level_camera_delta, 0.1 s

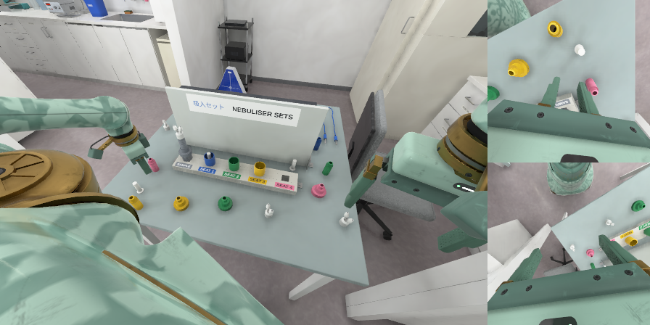R 217 247 115, 0 100 0, -85 0 53, 110. L -333 467 401, 1 100 1, -66 0 75, 34. Base. Head 39 48. Camera 578, 0 74 67, 100 0 0

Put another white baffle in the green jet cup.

R500500500 L458511480500500500500
